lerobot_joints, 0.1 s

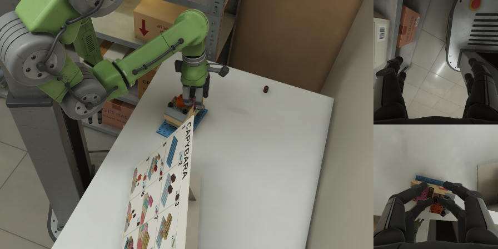R joints -32 -52 64 91 132 122 -82, 321 -77 937, 13 -4 -99, -33 -94 -1, 30, tips 18 -23 147, 18 23 147, -18 11 143, -18 -12 143. L joints -20 -18 -9 34 154 17 -53, -26 261 525, -8 13 -99, 0 -99 -13, 126, tips 18 74 147, 18 -74 147, -18 -74 147, -18 74 147. Torso joints 821. Base. Camera 172 -843 1815, 10 61 -79, 99 -8 6
{"right_j1.pos": -31.9, "right_j2.pos": -51.9, "right_j3.pos": 64.4, "right_j4.pos": 91.4, "right_j5.pos": 131.9, "right_j6.pos": 122.3, "right_j7.pos": -82.3, "right_grip.pos": 24, "right_thumb_x.pos": 18.4, "right_thumb_y.pos": -23.4, "right_thumb_z.pos": 147.0, "right_index_x.pos": 18.4, "right_index_y.pos": 22.6, "right_index_z.pos": 146.6, "right_middle_x.pos": -18.4, "right_middle_y.pos": 11.3, "right_middle_z.pos": 143.4, "right_ring_x.pos": -18.4, "right_ring_y.pos": -12.3, "right_ring_z.pos": 143.5, "left_j1.pos": -20.0, "left_j2.pos": -17.7, "left_j3.pos": -9.2, "left_j4.pos": 34.2, "left_j5.pos": 154.5, "left_j6.pos": 17.2, "left_j7.pos": -53.5, "left_grip.pos": 100, "left_thumb_x.pos": 18.4, "left_thumb_y.pos": 74.0, "left_thumb_z.pos": 146.6, "left_index_x.pos": 18.4, "left_index_y.pos": -74.1, "left_index_z.pos": 146.5, "left_middle_x.pos": -18.4, "left_middle_y.pos": -74.1, "left_middle_z.pos": 146.5, "left_ring_x.pos": -18.4, "left_ring_y.pos": 74.1, "left_ring_z.pos": 146.5, "t1.pos": 820.6, "forward.pos": 0.0, "left.pos": 0.0, "turn_left.pos": 0.0}

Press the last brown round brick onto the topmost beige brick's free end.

{"right_j1.pos": -32.0, "right_j2.pos": -52.4, "right_j3.pos": 65.7, "right_j4.pos": 91.7, "right_j5.pos": 131.0, "right_j6.pos": 123.7, "right_j7.pos": -83.2, "right_grip.pos": 26, "right_thumb_x.pos": 18.4, "right_thumb_y.pos": -23.7, "right_thumb_z.pos": 146.9, "right_index_x.pos": 18.4, "right_index_y.pos": 24.3, "right_index_z.pos": 146.6, "right_middle_x.pos": -18.4, "right_middle_y.pos": 20.9, "right_middle_z.pos": 145.9, "right_ring_x.pos": -18.4, "right_ring_y.pos": -20.9, "right_ring_z.pos": 145.9, "left_j1.pos": -20.0, "left_j2.pos": -17.6, "left_j3.pos": -9.3, "left_j4.pos": 34.1, "left_j5.pos": 154.5, "left_j6.pos": 17.1, "left_j7.pos": -53.4, "left_grip.pos": 100, "left_thumb_x.pos": 18.4, "left_thumb_y.pos": 74.0, "left_thumb_z.pos": 146.6, "left_index_x.pos": 18.4, "left_index_y.pos": -74.1, "left_index_z.pos": 146.5, "left_middle_x.pos": -18.4, "left_middle_y.pos": -74.1, "left_middle_z.pos": 146.5, "left_ring_x.pos": -18.4, "left_ring_y.pos": 74.1, "left_ring_z.pos": 146.5, "t1.pos": 820.9, "forward.pos": 0.1, "left.pos": 0.0, "turn_left.pos": 0.0}
